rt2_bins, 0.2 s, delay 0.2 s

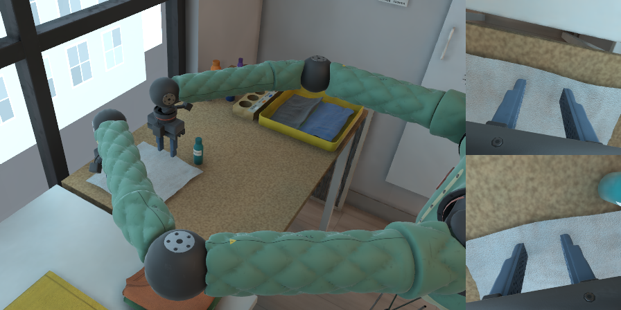R 928 97 817, 0 0 -100, -100 3 0, 41. L 933 309 816, 0 -1 -100, 100 -3 0, 42. Base. Camera 226 941 1661, 38 -69 -62, -85 -52 6

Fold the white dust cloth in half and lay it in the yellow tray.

0 128 128 125 128 128 128 159 128 128 126 128 128 128 157 128 128 128
